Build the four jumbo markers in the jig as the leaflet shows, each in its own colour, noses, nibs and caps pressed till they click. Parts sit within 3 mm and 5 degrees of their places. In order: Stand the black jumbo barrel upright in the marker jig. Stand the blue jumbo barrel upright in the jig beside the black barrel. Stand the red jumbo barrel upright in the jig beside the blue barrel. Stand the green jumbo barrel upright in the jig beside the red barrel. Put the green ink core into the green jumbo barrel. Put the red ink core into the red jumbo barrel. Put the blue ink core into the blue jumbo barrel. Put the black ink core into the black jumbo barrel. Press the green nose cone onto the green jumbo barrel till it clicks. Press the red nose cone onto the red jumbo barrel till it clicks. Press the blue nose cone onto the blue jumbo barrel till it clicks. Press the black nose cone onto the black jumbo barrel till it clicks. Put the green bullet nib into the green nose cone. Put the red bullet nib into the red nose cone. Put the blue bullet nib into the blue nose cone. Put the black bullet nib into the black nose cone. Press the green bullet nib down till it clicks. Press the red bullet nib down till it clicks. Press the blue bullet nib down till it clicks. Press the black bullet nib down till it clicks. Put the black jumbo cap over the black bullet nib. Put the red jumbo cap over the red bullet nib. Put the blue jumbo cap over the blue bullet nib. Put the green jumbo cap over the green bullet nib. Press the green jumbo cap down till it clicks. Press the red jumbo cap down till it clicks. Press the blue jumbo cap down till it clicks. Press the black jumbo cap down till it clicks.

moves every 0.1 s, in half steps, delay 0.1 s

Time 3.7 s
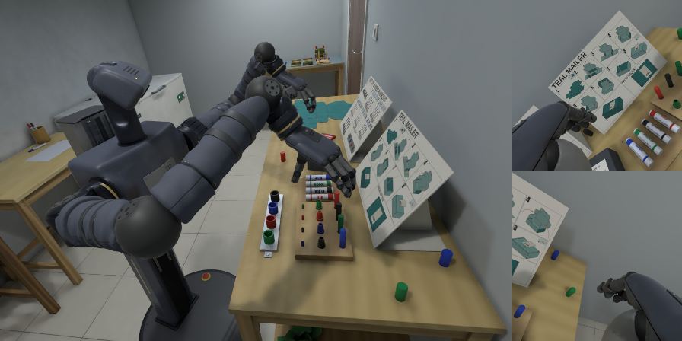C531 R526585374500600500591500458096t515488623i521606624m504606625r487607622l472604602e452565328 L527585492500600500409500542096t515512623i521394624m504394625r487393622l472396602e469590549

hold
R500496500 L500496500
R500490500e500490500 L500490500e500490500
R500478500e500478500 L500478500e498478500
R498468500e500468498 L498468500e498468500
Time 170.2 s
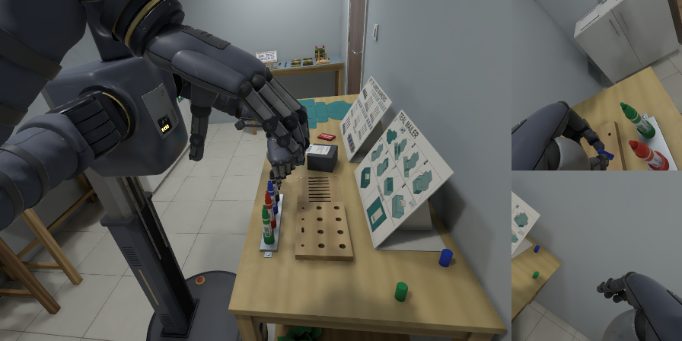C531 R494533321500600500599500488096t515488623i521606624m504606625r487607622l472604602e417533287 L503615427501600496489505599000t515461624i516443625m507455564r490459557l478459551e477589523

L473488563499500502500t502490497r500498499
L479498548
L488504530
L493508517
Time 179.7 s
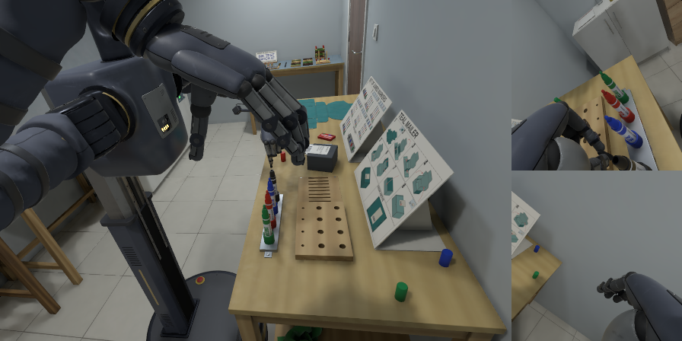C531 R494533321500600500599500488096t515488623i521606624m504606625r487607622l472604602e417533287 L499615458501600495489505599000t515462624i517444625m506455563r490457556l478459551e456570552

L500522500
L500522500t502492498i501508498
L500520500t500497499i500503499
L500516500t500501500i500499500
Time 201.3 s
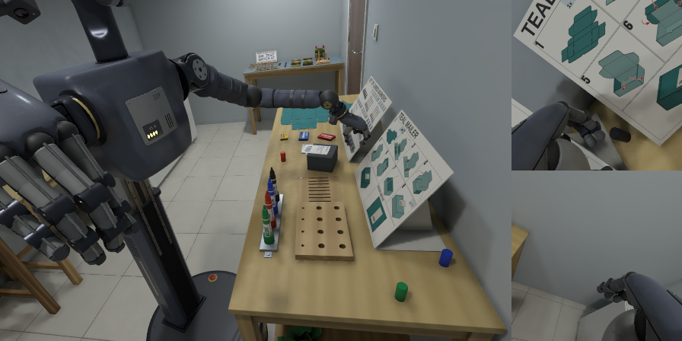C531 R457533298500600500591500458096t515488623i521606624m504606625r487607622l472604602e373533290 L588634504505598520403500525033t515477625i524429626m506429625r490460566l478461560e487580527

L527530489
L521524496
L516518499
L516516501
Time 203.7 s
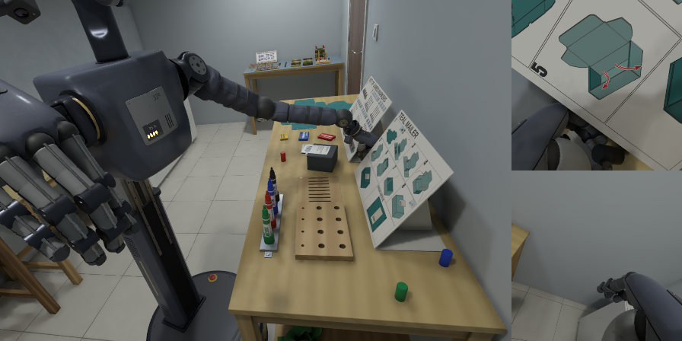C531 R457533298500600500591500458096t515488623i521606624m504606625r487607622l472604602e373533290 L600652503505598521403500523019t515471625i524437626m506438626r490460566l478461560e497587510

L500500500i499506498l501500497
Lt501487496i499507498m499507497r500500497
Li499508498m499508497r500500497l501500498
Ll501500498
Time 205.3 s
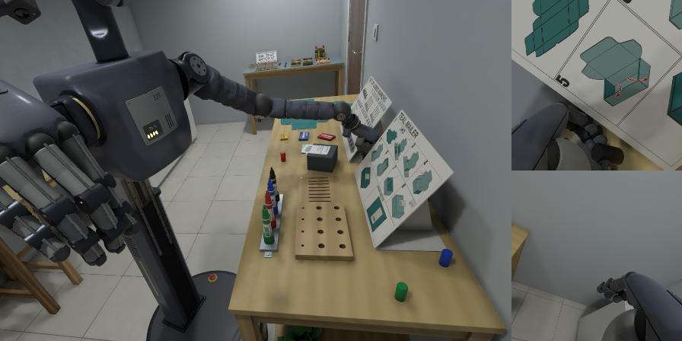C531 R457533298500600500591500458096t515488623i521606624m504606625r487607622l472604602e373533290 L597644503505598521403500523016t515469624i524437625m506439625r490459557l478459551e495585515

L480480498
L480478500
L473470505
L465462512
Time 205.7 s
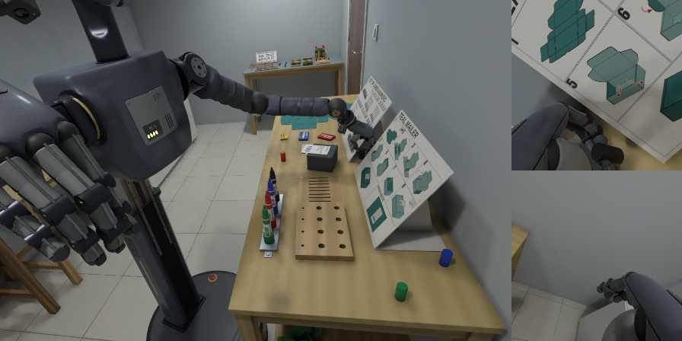C531 R457533298500600500591500458096t515488623i521606624m504606625r487607622l472604602e373533290 L593640502505598521403500523016t515469624i524437625m506439625r490458556l478458551e491584520

L458452519
L450446519
L435442510
L423442500500504500500
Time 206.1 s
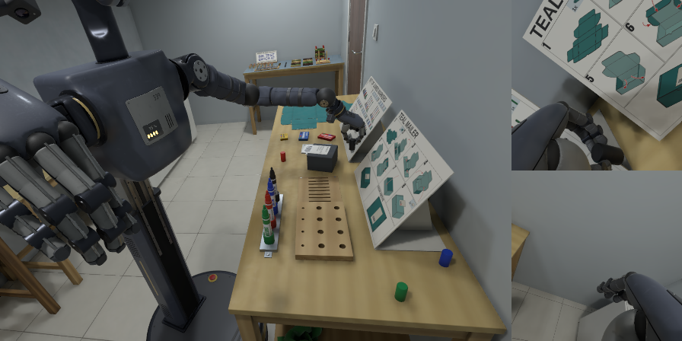C531 R457533298500600500591500458096t515488623i521606624m504606625r487607622l472604602e373533290 L582629506506598521403500523016t515469624i524437625m506439625r490458556l478458551e484578531

L417448485500516502500e449446554
L420456473500526502500e444476536
L426464472500534502500e444494526
L432472473500536502500e448500519
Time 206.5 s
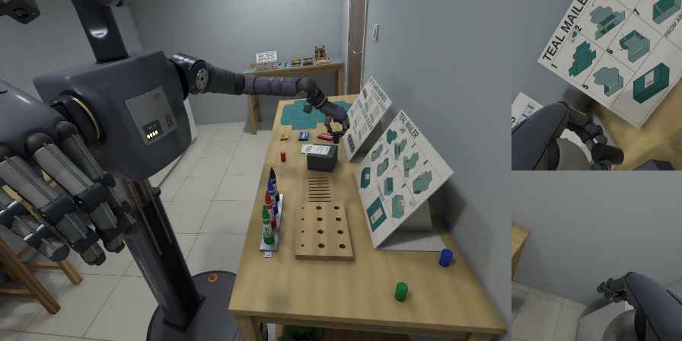C531 R456533298500600500591500458096t515488623i521606624m504606625r487607622l472604602e373533290 L565618501509597521407500537016t515469624i524437625m506439625r490458556l478458551e472567543

L436474472498538502500
L438476470498538502500
L437480468500538500500
L437482466500538500500
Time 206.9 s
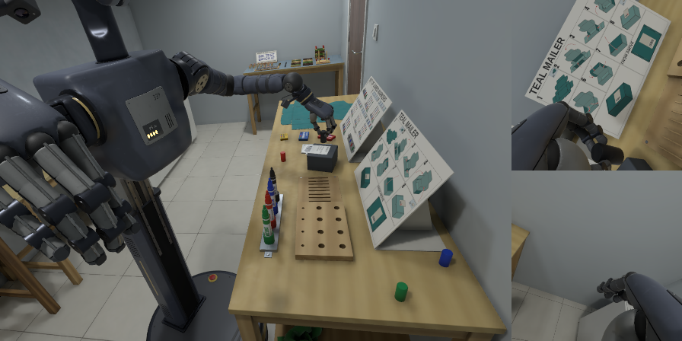C531 R457533298500600500591500458096t515488623i521606624m504606625r487607622l472604602e373532290 L551612494514598517422500562016t515469624i524437625m506439625r490458556l478458551e461568546

L437482466500536502500
L438482464498536502500
L438486462498538502500
L440488462500538500500
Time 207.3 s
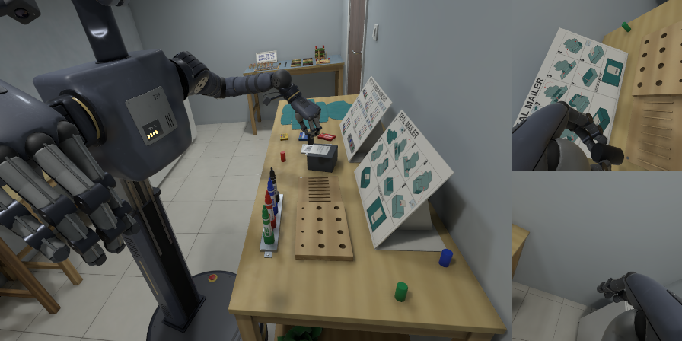C531 R457533298500600500591500458096t515488623i521606624m504606625r487607622l472604602e373532290 L537608486518598511443501582016t515469624i524437625m506439625r490458556l478458551e453570546

L440488462500536500500
L438488460498536502500
L438490460498538502500
L440494460500538502500
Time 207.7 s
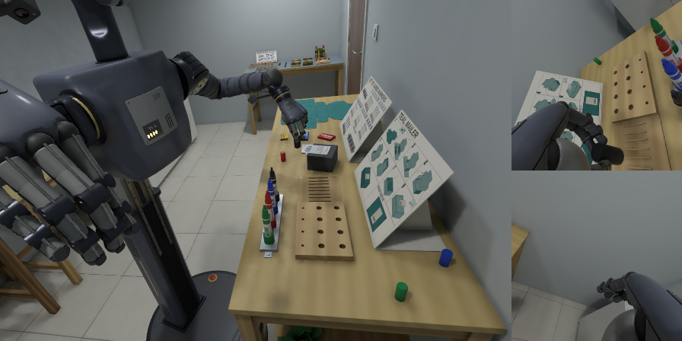C531 R457533298500600500591500458096t515488623i521606624m504606625r487607622l472604602e373532290 L523605477521598505468501595016t515469624i524437625m506439625r490458556l478458551e448570547

L441496458500536502500
L441500458500536502500e505488505
L441504458498536500500e505488505
L443506459498536500500
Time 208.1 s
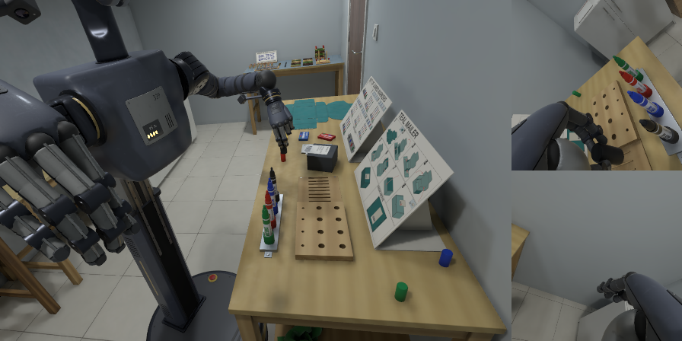C531 R457533298500600500591500458096t515488623i521606624m504606625r487607622l472604602e373533290 L510605467521598499497501600016t515469624i524437625m506439625r490458556l478458551e448569547

L448514462500528502500
L459522470500516502500
L475524481498508500500
L489520492
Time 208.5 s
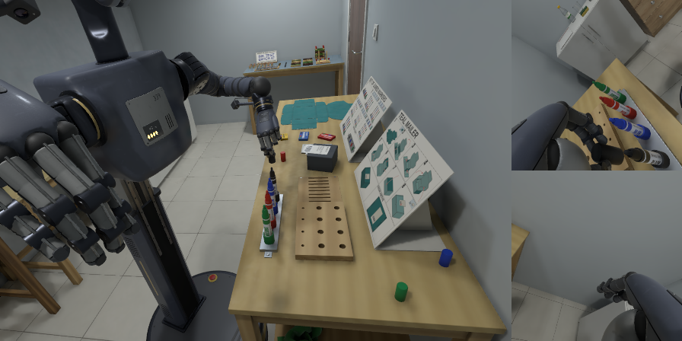C531 R457533298500600500591500458096t515488623i521606624m504606625r487607622l472604602e373533290 L499608459520598495515502599016t515469624i524437625m506439625r490458556l478458551e450567548

L496510499
hold
L500500500
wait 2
L502502500500500502500
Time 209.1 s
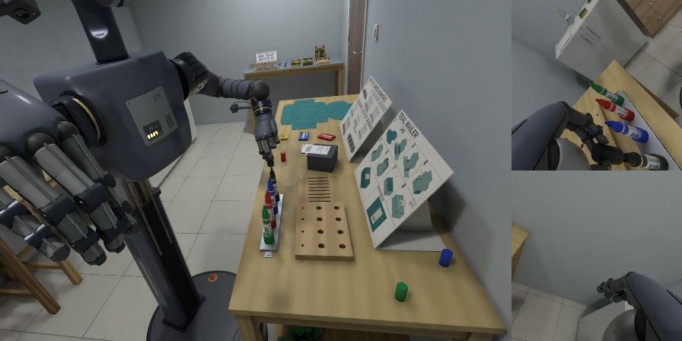C531 R457533298500600500591500458096t515488623i521606624m504606625r487607622l472604602e373533290 L499610459521598494515502599016t515469624i524437625m506439625r490458556l478458551e449568548

L502504500
L502506500
L500512500
L500520500
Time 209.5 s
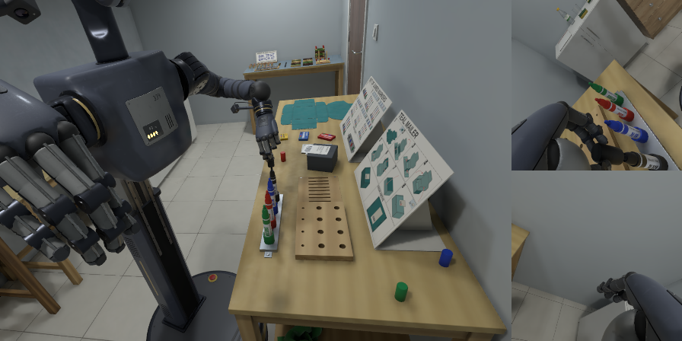C531 R457533298500600500591500458096t515488623i521606624m504606625r487607622l472604602e373533290 L499611459520598494515503599016t515469624i524437625m506439625r490458556l478458551e449568548

L500528500
L500530500
L500530500t500491498i498506499m500505498r500499500
L500526500t500497499i499502499m500502499
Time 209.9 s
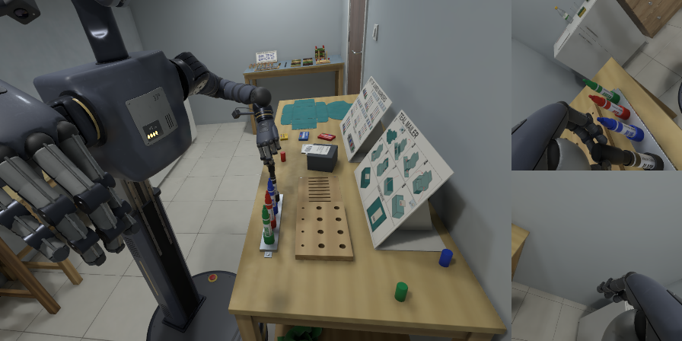C531 R457533298500600500591500458096t515488623i521606624m504606625r487607622l472604602e373533290 L499617459520598494515503599016t515469624i524437625m506439625r490458556l478458551e449569548

L500518500t500501500i500499500m500499500r500501500
L500508500t500502500i501498500m500498500r500501500
Lt500502500i501496500m500496500
Lt500503500i500496500m500496500
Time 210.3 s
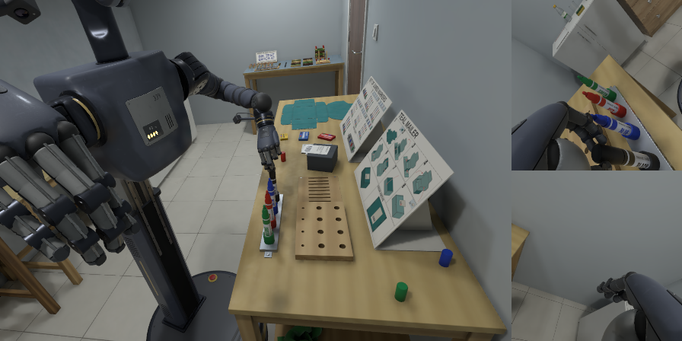C531 R457533298500600500591500458096t515488623i521606624m504606625r487607622l472604602e373533290 L499621459520598494515503599020t515471624i524436625m506437625r490458556l478458551e449569547

Lm500496500
Lm500497500r500501504l500501501
L500494500l501502505
L500486500r500501507l500502504
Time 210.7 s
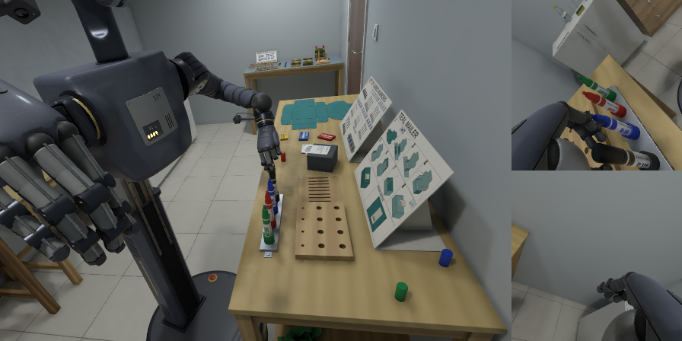C531 R457533298500600500591500458096t515488623i521606624m504606625r487607622l472604602e373533290 L499621459520598494515503599026t515474624i524432625m506433625r490458557l478458551e448569547

L502472500r500501505l501502506
L508454501r500500504
L523450506r500500502l501501504
L550462515r500500502
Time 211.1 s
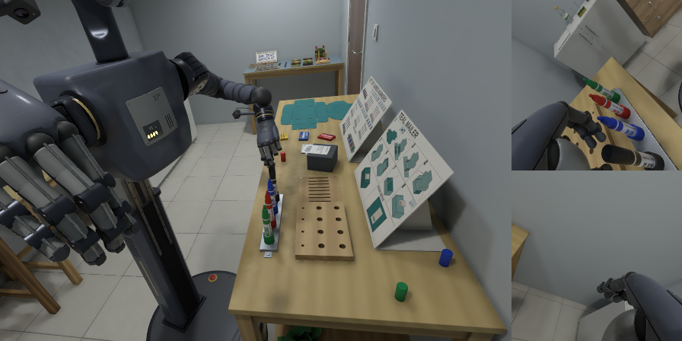C531 R457533298500600500591500458096t515488623i521606624m504606625r487607622l472604602e373533290 L500615459520598494515503599027t515474624i524432625m506432625r490460564l479461557e449568548

L563476520r500500502
L559486519
L544494514e528480501
L527498509e518484501
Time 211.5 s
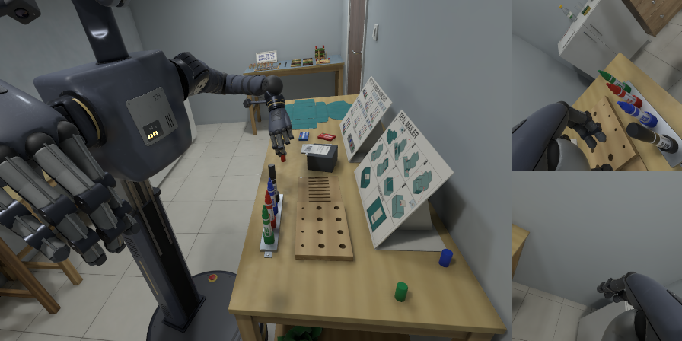C531 R457533298500600500591500458096t515488623i521606624m504606625r487607622l472604602e373533290 L510609462520598494515503599027t515474624i524432625m506432625r490460566l479461559e457566548

L513498505
hold
L502500500
hold
